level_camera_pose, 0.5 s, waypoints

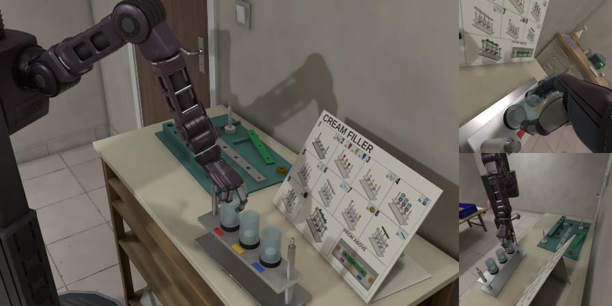R -5 704 933, 0 100 0, 79 0 -61, 40, tips 12 13 105, 20 66 106, 5 66 105, -8 34 49, -18 33 44. Base. Camera 862, 0 52 85, 100 1 0
R499676483500600500579500439040t500500500i500500500m500500500r500500500l500500500 B500500500

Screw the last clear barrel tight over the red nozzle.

R499676483501600500513500401026t502519497i499491499m500491498r499501499l500501499
